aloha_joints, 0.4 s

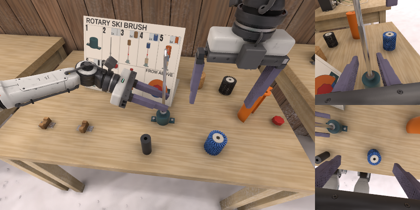R joints 115 33 -99 103 -68 91 -112, 424 -121 210, 0 0 -100, 0 -100 0, 128. L joints 69 45 -84 87 -35 47 97, 496 22 107, -1 -93 -37, -100 1 0, 45. Torso joints 259. Camera 148 8 485, 66 7 -75, 11 -99 0
[1.204, 0.788, -1.474, 1.524, -0.613, 0.822, 1.691, 0.35, 2.013, 0.574, -1.719, 1.795, -1.190, 1.585, -1.946, 1.00, 0.259]

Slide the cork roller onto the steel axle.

[1.207, 0.795, -1.472, 1.528, -0.612, 0.827, 1.692, 0.35, 2.009, 0.575, -1.721, 1.792, -1.202, 1.579, -1.954, 1.00, 0.259]
